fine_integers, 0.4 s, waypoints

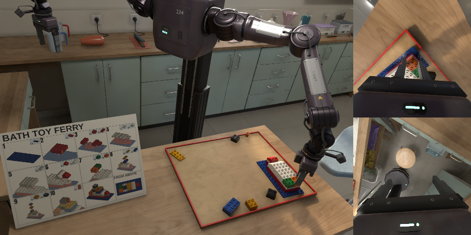R 512 -371 361, 0 0 -100, 0 -100 0, 110. L 212 706 72, 0 0 -100, 99 17 0, 31. Base. Camera 1053 685 779, -68 -46 -57, -60 79 8
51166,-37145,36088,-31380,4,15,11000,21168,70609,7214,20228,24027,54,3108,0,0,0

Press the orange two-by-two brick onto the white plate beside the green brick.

51256,-36845,36169,-31397,1,23,11000,21169,70510,7201,20236,24036,40,4606,4,-7,-3
